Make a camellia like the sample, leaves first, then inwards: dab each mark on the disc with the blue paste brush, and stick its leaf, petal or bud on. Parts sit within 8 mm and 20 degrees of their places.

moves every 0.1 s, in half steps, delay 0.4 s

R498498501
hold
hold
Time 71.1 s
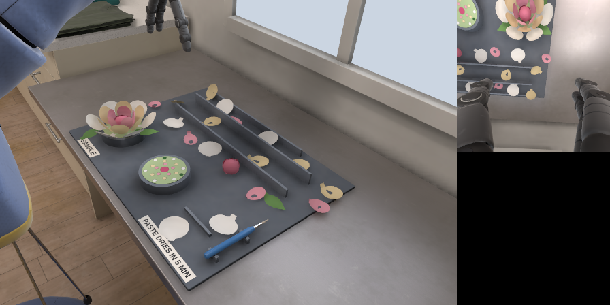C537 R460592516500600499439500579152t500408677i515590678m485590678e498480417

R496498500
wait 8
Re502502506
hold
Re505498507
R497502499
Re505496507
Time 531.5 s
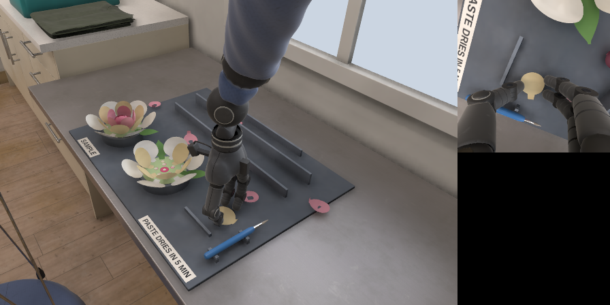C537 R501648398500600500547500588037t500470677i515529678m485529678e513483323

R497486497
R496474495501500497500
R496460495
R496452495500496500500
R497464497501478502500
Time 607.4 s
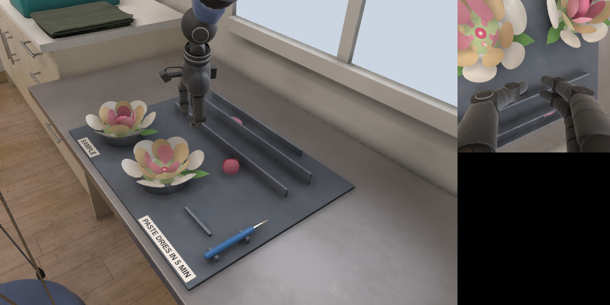C537 R481627464490597522468476592026t500475677i515523678m485523678e523485358

R563520585500478496500t500497500e498512590
R554520575500480496500t500496500i500504500m500504500e495512584
R545520564500482496500t500497500i500503500m500503500
R534518547500486496500
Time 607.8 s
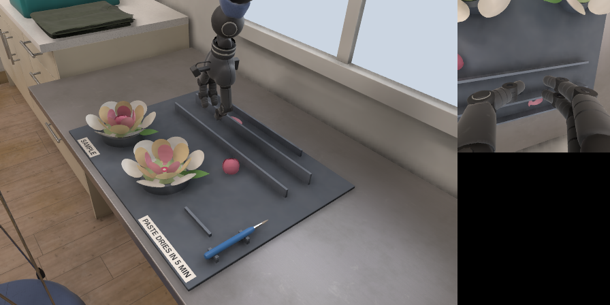C537 R495631483488597519452478585035t500471677i515528678m485528678e525486376

R521512530499492498500
R511506515501496497500t500499500
R502502506
R500500500
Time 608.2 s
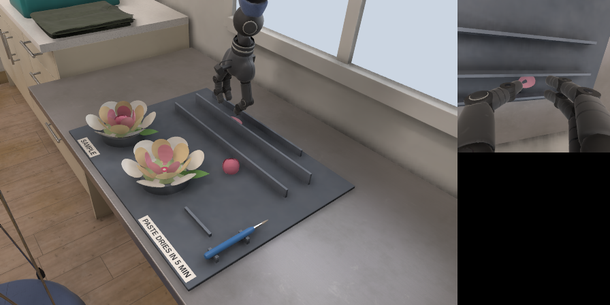C537 R506636498487598517440479577043t500466677i515532678m485532678e524488394

hold
hold
hold
R499506498498494501500
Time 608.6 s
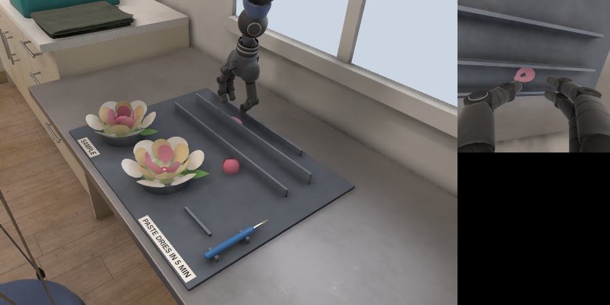C537 R509638501487598516437479575045t500466677i515533678m485533678e523489399

R500516496498488501500
R500522496
R499522498500496500500
R499518498
R501514497500500500500
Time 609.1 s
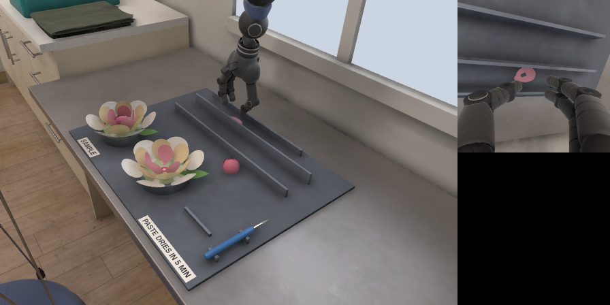C537 R509639502487598516436479574045t500465677i515533678m485533678e523489400

R505510496
R504508494t500501500e499504507
R501506493
R501504491i500499500m500499500
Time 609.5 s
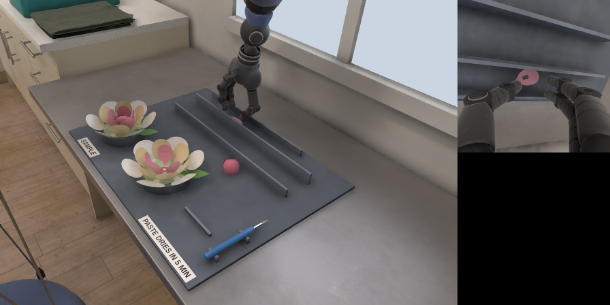C537 R510645501486598515433479572045t500465677i515533678m485533678e522492402

R501500491t500503499i500497499m500496499
R501500493499500498500i500496499
R500502496496500495500t500502499
R499502498490500491500t500502500
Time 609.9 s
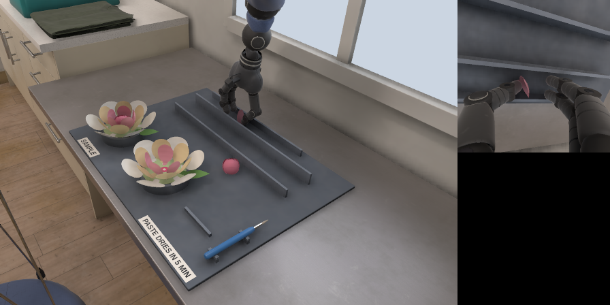C537 R511647500486598515433479572044t500466677i515533678m485533678e522493402

R498500496489500489500t500503501i500496501m500496501
R500498496489500489500
R500492496491500493500t500503500i500496500m500496500
R499486498493500494500t500504500i500495500m500494500
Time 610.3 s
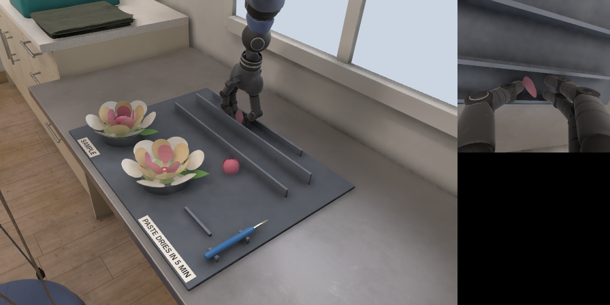C537 R512648499487598514433481572038t500469676i515530678m485529678e522493402

R497482499493500492500t500505500i500494500m500494500
R497482499493500492500m500495500
R498482501493500492500t500504500i500495500m500495500
R499484498493500494500t500504500i500494500m500494500
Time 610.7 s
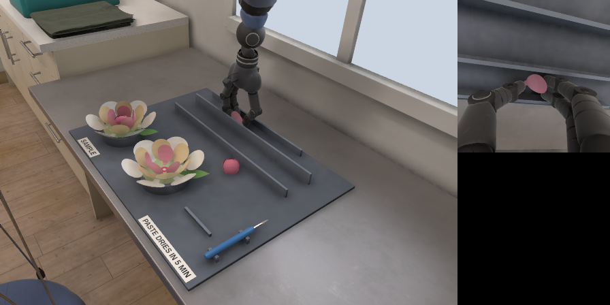C537 R513648498494600506432492573030t500472676i515526678m485525678e521492408

R498486496t500504500i500494500
R500488496t500504501i500494500m500494500
R501488497t500504501i500494500m500494500
R499488498t500505500i500494500m500494500
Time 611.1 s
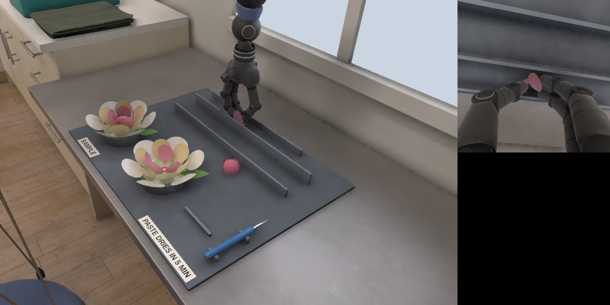C537 R513645498499600502432498573020t500477676i515520678m485520678e521490411

Rt500506500i500494500m500494500
Rt500506500i500495500
Rt500506500
Rt500502499i500498499m500498499
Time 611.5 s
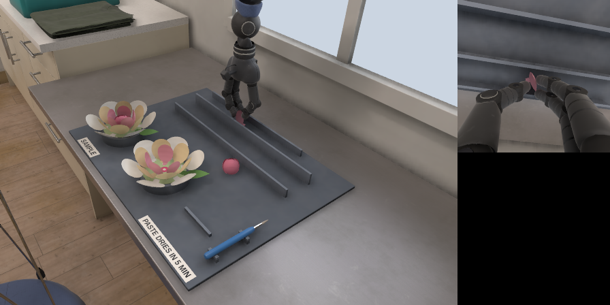C537 R513643497500600500432500573007t500483677i515512678m485512678e521489412

Rt500503498i500497498m500496498
R497494499
R498492501t500504499i500497499m500496499
R498488501
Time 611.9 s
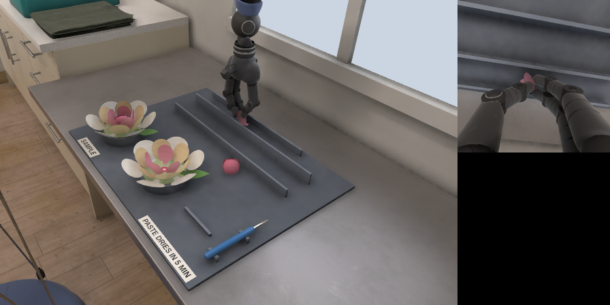C537 R513642497500600500432500573000t500489677i515508679m485508679e521489412

R496484500
R496476500e500488506
R497470499
R498464501
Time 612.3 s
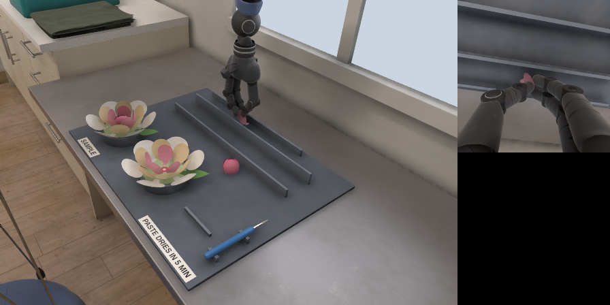C537 R513642497500600500432500573000t500489677i515506678m485507678e521488411

R497466499
R497474499
hold
hold
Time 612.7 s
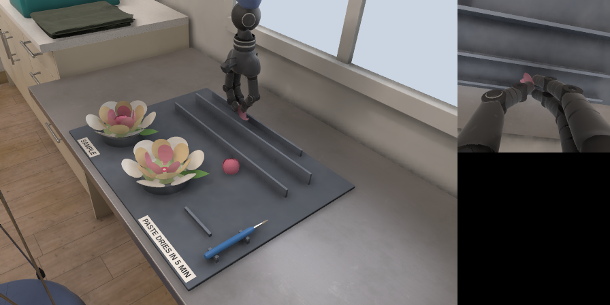C537 R513637497500600500432500573000t500489677i515506678m485506678e521485411

hold
R487482484502516499500
R474466463505532496500
R460458439509550494500
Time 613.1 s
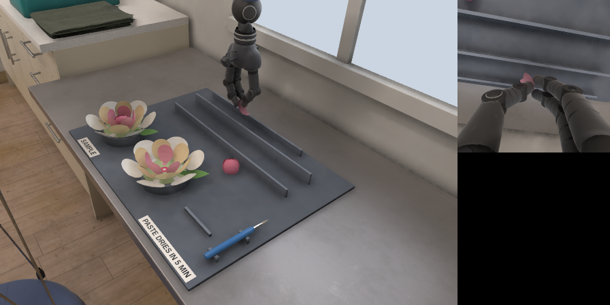C537 R513633497500600500432500573000t500489677i515506678m485506678e522483409

R450462425511562495500e512496402
R447468418514568497500e508500397
R447474418516570498500e503504395
R444478417517572500500e498508395
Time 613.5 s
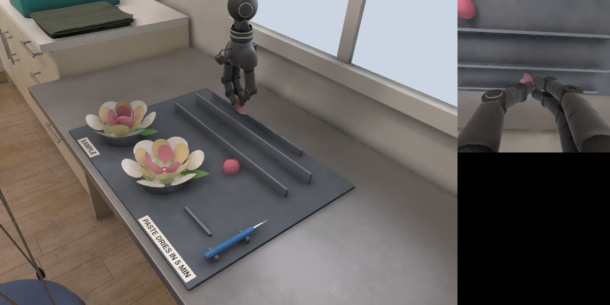C537 R510629492502600502444499583000t500489677i515506678m485506678e523482403

R444478415518574501500e496504394
R443480413520576502500
R441484409521576504500
R439490408524576505500
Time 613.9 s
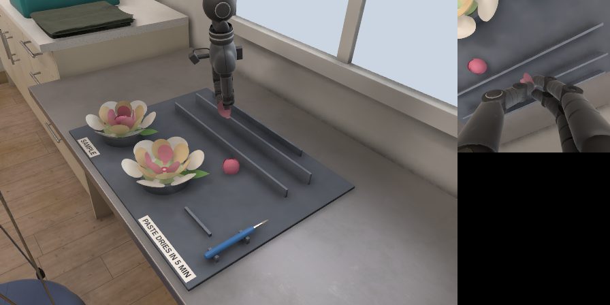C537 R500623475508599511491490599000t500489677i515506678m485506678e525482382

R439494408525576507500e478506392
R441500409528576510500e470502389
R443508413528572510500e468502390
R452518425523560510500e469504409
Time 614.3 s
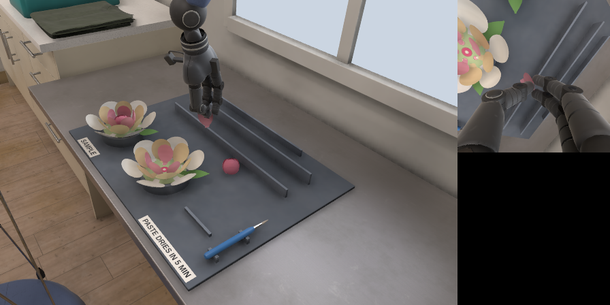C537 R488620457515597519544476586000t500489677i515506678m485506678e524483359

R462526444518546508500e477506434
R477530466513528505500e483506459
R487526479508514503500
R495518493503506503500
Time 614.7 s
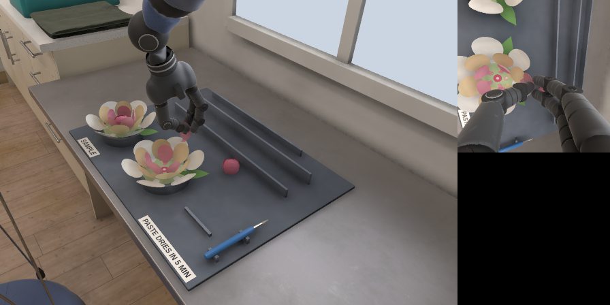C537 R478620440521594527580468551000t500489677i515506678m485506678e519485338

R495508498
hold
hold
R497498499
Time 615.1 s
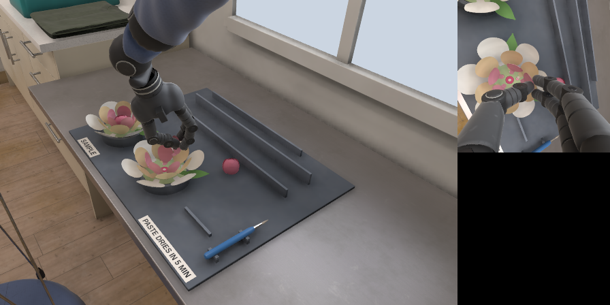C537 R473627431524592530591468526000t500489677i515506678m485506678e516486331

R497498499
hold
hold
R494504502i500499500
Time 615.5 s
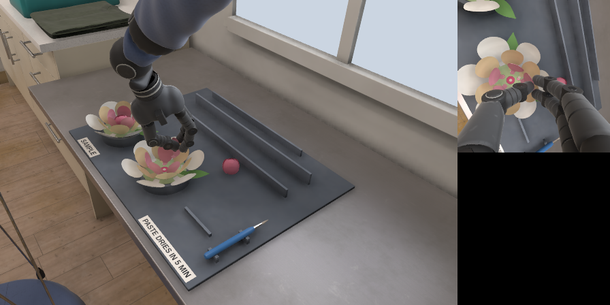C537 R473627431523592530591468526000t500489677i515506678m485506678e516487330

R491512504
R493518503498500501500
R496520500
R498520501t500503499
R497516499
R496510500
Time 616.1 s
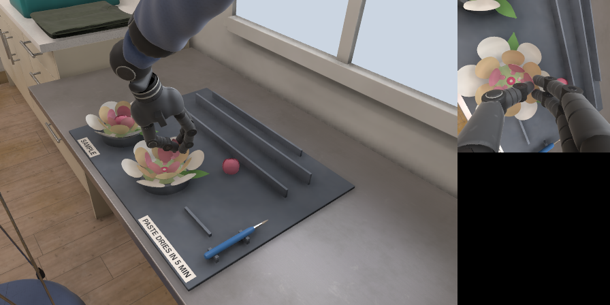C537 R472629432523592530591468526000t500489677i515507678m485506678e516488332

R496504500
hold
hold
hold
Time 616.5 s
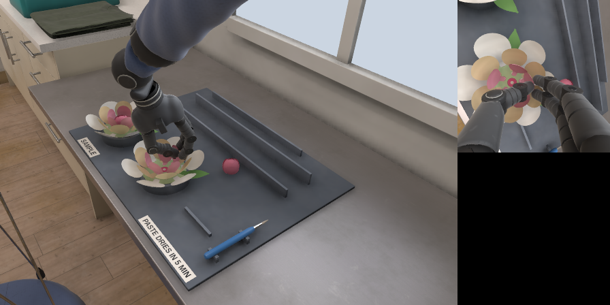C537 R472634432523593530591469526000t500489677i515507678m485506678e517490335

R498502501
R498504501
hold
hold
R497498499
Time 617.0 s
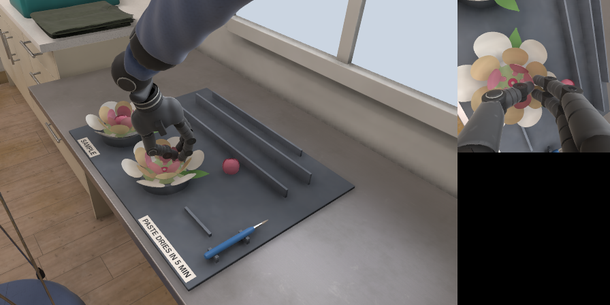C537 R472635432523593530591469526000t500489677i515507678m485506678e517490335

hold
hold
hold
R498498501
R498500501
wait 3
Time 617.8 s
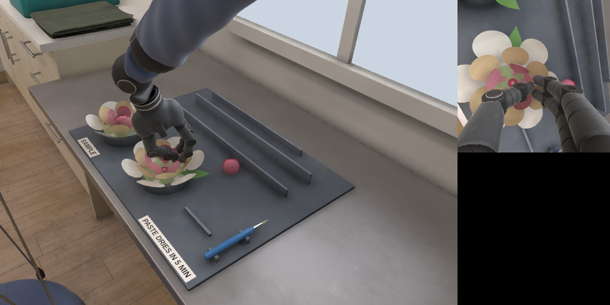C537 R472636432523593530591469526000t500489677i515507678m485506678e517491335

hold
R496496500
hold
Rt500502499m500498500
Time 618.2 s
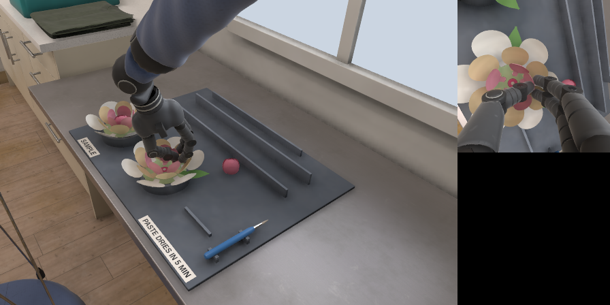C537 R472636432523593530591469526000t500490677i515507678m485506678e517491336

Rt500501500i500499500m500499500
Rt500499500i500501500m500501500
Rt500498500i500502500m500502499
Rt500496500i500504500m500503500
Rt500496500i500505500m500504500
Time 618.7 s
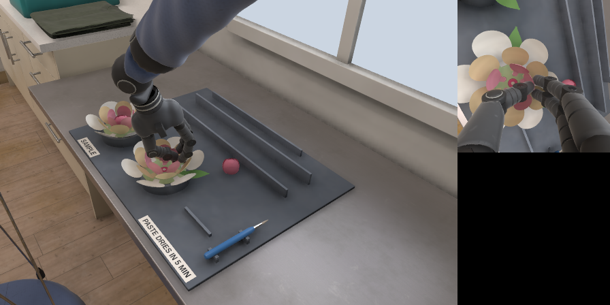C537 R472636432523593530591469526000t500489677i515507678m485506678e517491336

Rt500498500m500505500
hold
Rm500502500
hold
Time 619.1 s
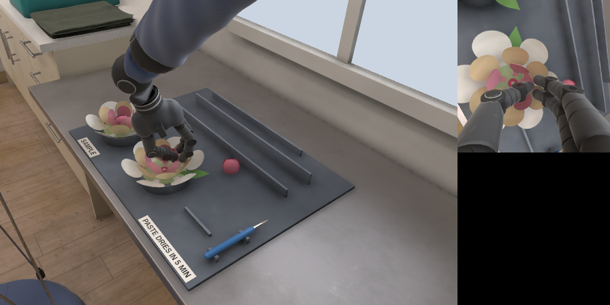C537 R472636432523593530591469526000t500487677i515509678m485508678e517491336

hold
R497494499
R497492497
R495488498
R492484497
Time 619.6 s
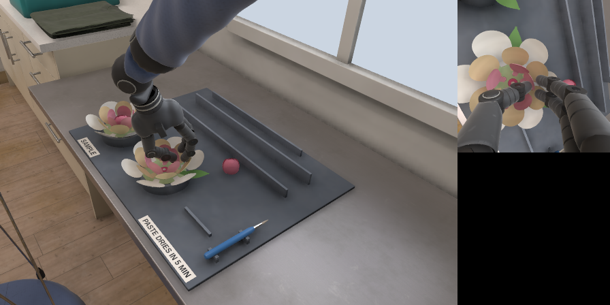C537 R472636432523593530591469526005t500485677i515513679m485513678e517491336

R491478495
R491474493t500497500i500503500m500503500
R488466492i500504500m500504500
R488460492499496498500m500503500
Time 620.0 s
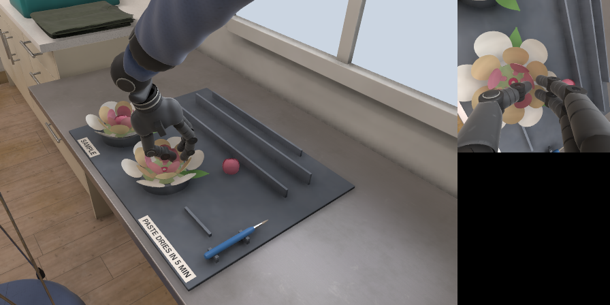C537 R471634431523593530591469526005t500485677i515513679m485513678e517491335

R494466496493478492500t500498500i500503500m500503500
R507476501484456487500t500498500m500503500
R516486507476438484500e509486516
R519492510472428483500t500498500i500502500m500502500
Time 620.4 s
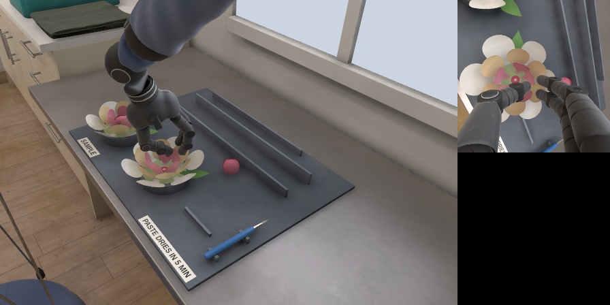C537 R470629430523593530591469527010t500483677i515515679m485515678e516488332

R519494510471424482500
R519496505472424483500t500498499i500502499m500502499
R520498507472422485500
R520498507474422485500t500498500i500502500m500502500e509492527
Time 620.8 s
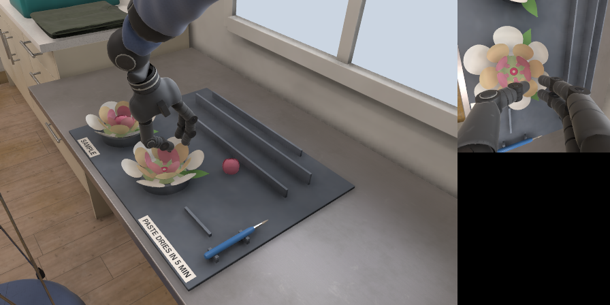C537 R471625430522594527577466554014t500481677i515517679m485518678e516486331

R518498508475422486500
R518500508473422487500t500498500i500502500m500502500
R518502508474422489500i500502500
R520502507475420491500t500498500i500502500m500502500
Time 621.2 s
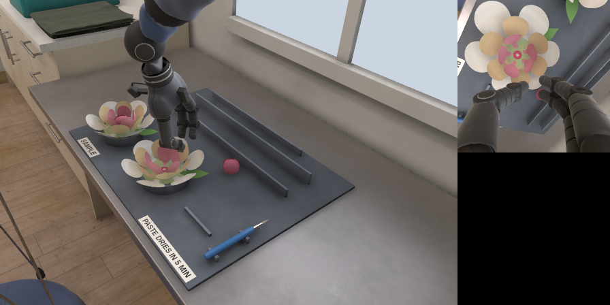C537 R477625432519596520524476594019t500479676i515519678m485520678e518485337

R520502507475420493500i500502500e507492527
R518502508475420493500t500498500i500502500m500502500e510492530
R521502509476420495500e508492531
R517504506477420496500t500498500i500502500m500502500e505496528
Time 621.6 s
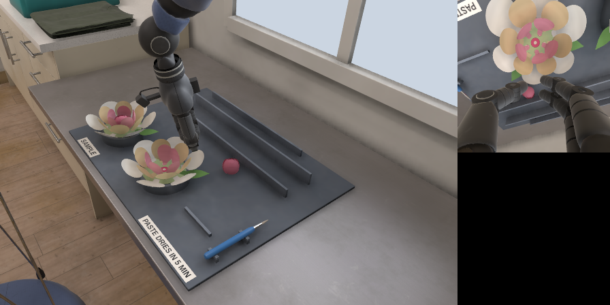C537 R481625433518597513466493594022t500477677i515522678m485522678e520484344

R520502507478420498500e505494528
R518502508478420498500t500498500i500502500m500502500
R518504508478420500500
R518504508479422502500t500498500i500502500m500502500
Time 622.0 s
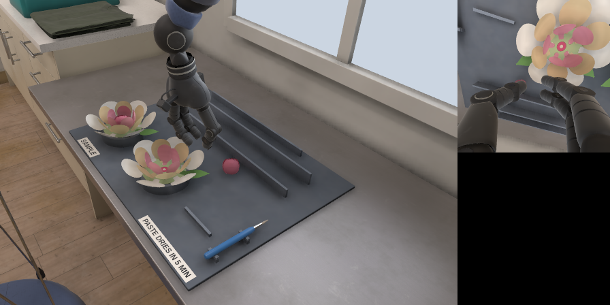C537 R485626434516598507423508564026t500475677i515523678m485524678e522483350

R520504507479422502500e507494532
R518504508480422504500t500498500i500502500m500502500e505494535
R517506506481422506500e505494533
R518506508481422508500t500498500i500502500m500502500e501512519
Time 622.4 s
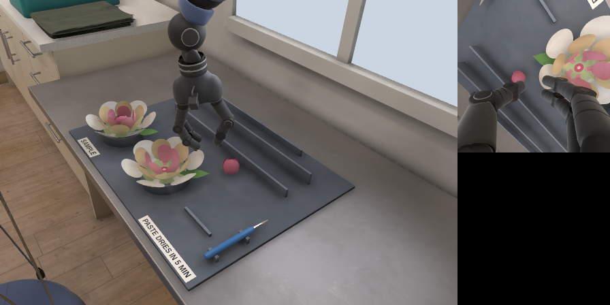C537 R490628436513599500401513501030t500473677i515526678m485526678e523482357

R518508508483422507500
R517510504482424509500t500498500i500502500m500502500
R517508506483422511500
R518508508483424511500t500498500i500502500m500502500
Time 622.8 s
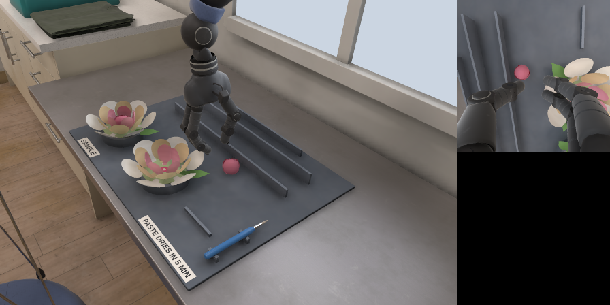C537 R495629438512599493416506445034t500471677i515527678m485528678e524481364

R518512508486424512500e502500536
R518514508486426512500i500502500m500502500e503494540
R517514504486432512500m500501500e502500536
R512514504487442512500e499522518
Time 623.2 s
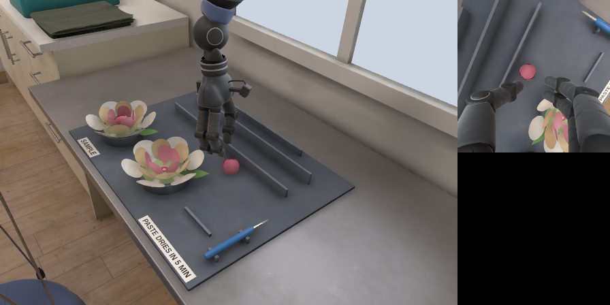C537 R499632439510599487453493412038t500469677i515529678m485529678e525483369

R507516501491456510500e498528505
R507516501494470507500
R503510501497484503500
R498504501
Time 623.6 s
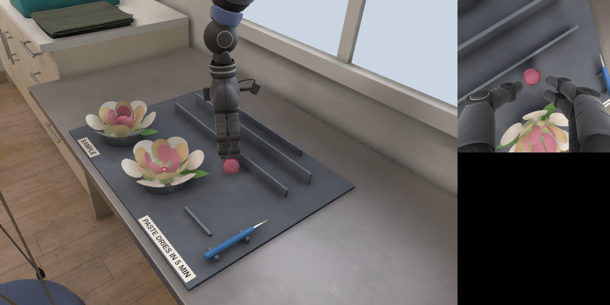C537 R503635440508598482505481402041t500468677i515531678m485531678e525482378

hold
R497498499
hold
hold
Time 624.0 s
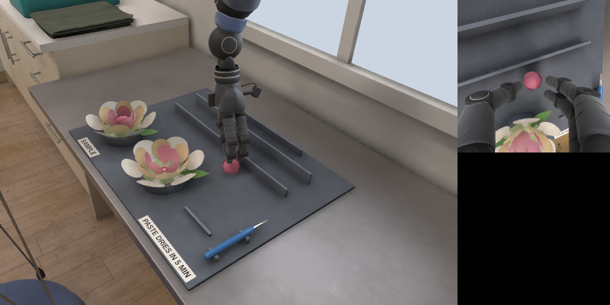C537 R505639440507597478530477407041t500468677i515531678m485531678e525486380

hold
R497504499500498500500
R497514499
R497524499
R497530499
R498526501
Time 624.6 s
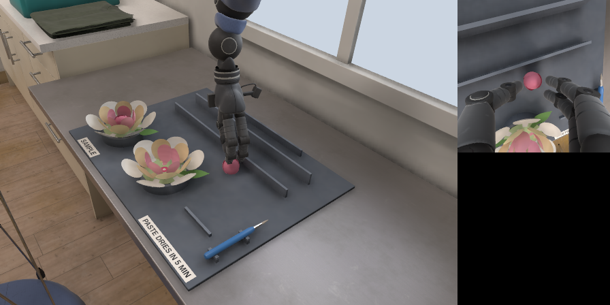C537 R505639440507597479530477407041t500468677i515531678m485531678e525486380

R498518501
hold
R497500499
Rt500505500i500495500m500496500
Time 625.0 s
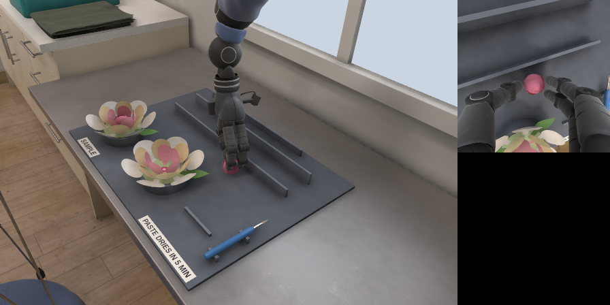C537 R505644440507597478530477408041t500468677i515531678m485531678e524489382

Rm500495500
Rt500506500i500494500m500495500
Rt500501500i500494500m500499500
Rt500502499i500499499
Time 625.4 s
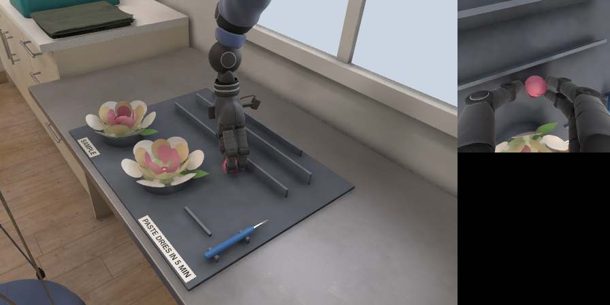C537 R505647440507597479531477408041t500468677i515531678m485531678e524491383

Rt500504499i500498499m500497499
Ri500499499
R498494501
R497490499i500498499
R497482499
R497476499
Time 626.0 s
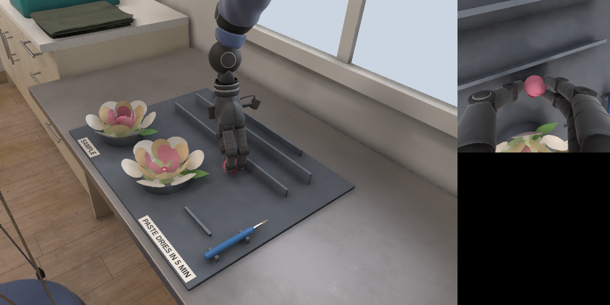C537 R505647440507597479531477408033t500472677i515527678m485528678e524491382

R497468499
R497460499
R497450499
R498450501
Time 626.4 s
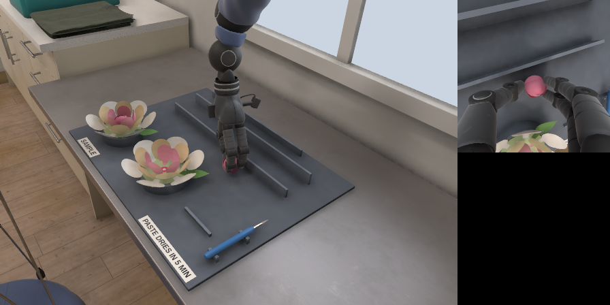C537 R505646440507597479530477407033t500472677i515527678m485528678e524490382

R496468500e501486493
R497486499e501492502
R497496499
hold
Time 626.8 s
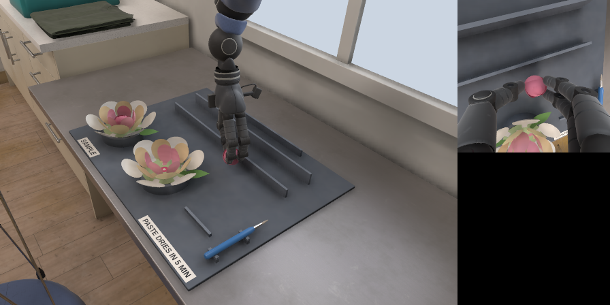C537 R505638440508597479531478407033t500472677i515527678m485528678e525486378

R495496498
R483486496500496500500
R470474495500492500500
R453468491500486500500
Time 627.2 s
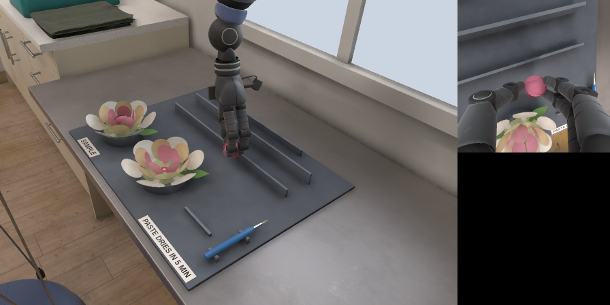C537 R505634440508597479530477407033t500472677i515527678m485528678e525484378

R441468487498482501500
R434470486498480501500
R433474489498480501500
R432476487498480501500
